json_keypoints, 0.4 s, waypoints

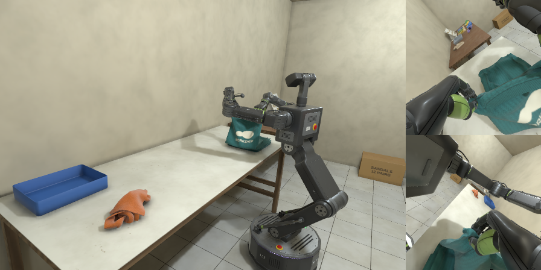R 335 14 1066, -5 27 -96, -22 94 28, 2, tips 15 45 121, 21 61 125, 3 61 124, -13 57 122, -27 58 109. L 542 74 1069, 0 0 -100, -37 93 0, 0, tips 15 -46 121, 19 -61 126, 3 -59 125, -13 -54 121, -27 -56 109. Base. Camera -804 1565 1438, 73 -63 -27, -64 -76 5
{"right": {"points": [341.5, -18.3, 1181.6, 337.5, 4.1, 1063.3, 332.9, 24.3, 1069.3], "thumb": [15.5, 44.7, 121.4], "index": [20.8, 61.5, 125.2], "middle": [3.4, 61.0, 124.4], "ring": [-12.9, 57.1, 121.8], "little": [-27.5, 58.2, 109.5]}, "left": {"points": [541.3, 74.6, 1188.6, 538.1, 83.7, 1068.6, 545.4, 65.1, 1068.7], "thumb": [15.4, -46.5, 121.1], "index": [18.8, -61.0, 125.5], "middle": [3.5, -58.7, 124.7], "ring": [-12.7, -54.1, 121.5], "little": [-27.5, -55.9, 109.0]}, "base": [0.0, 0.0, 0.000]}

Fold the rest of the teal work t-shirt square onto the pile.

{"right": {"points": [353.7, -54.4, 1164.9, 350.1, -36.2, 1045.9, 345.7, -17.3, 1050.7], "thumb": [19.0, 68.1, 109.4], "index": [20.1, 43.7, 118.4], "middle": [4.1, 53.8, 121.2], "ring": [-12.7, 56.9, 121.2], "little": [-27.3, 59.5, 109.5]}, "left": {"points": [553.4, 34.1, 1170.4, 550.4, 43.1, 1050.3, 557.8, 24.4, 1050.4], "thumb": [19.1, -67.6, 109.6], "index": [19.8, -41.2, 117.9], "middle": [4.7, -51.4, 121.7], "ring": [-12.7, -55.5, 121.5], "little": [-28.0, -57.5, 109.0]}, "base": [-0.1, -0.1, 0.000]}
